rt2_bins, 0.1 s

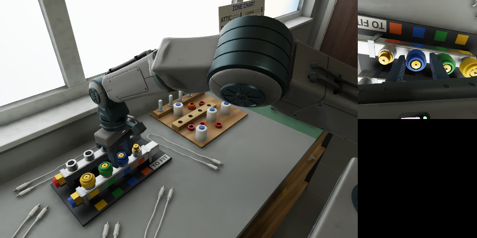R 647 279 91, 0 1 -100, -29 96 1, 45. Base. Camera 189 502 571, 57 -58 -58, -71 -70 0

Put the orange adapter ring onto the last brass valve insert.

0 128 128 130 128 129 128 135 128 128 128
